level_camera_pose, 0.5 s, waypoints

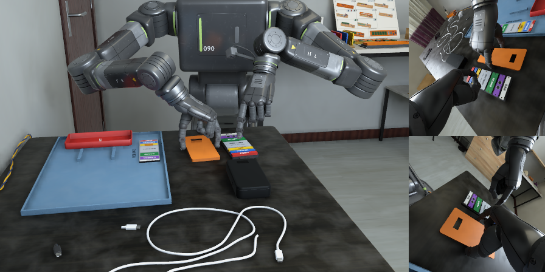R -14 397 1014, 0 100 -1, 99 1 16, 50, tips 15 2 124, 14 89 125, 6 45 63, -10 43 55, -22 42 51. L 122 365 1055, 4 99 9, 40 -10 91, 0, tips 33 -78 94, 28 -110 122, 6 -41 64, -10 -37 59, -22 -37 55. Base. Camera 1161, 0 35 94, 100 1 0
R496599503500600499599501516050t500500500i500500500m500500500r500500500l500500500 L530591514504599509540490591000t500500500i500500500m500500500r500500500l500500500 B500500500

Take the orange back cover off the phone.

R497594503499600499599501516050i500502500m500499504r500499502l500499502 Li501499500r500500501
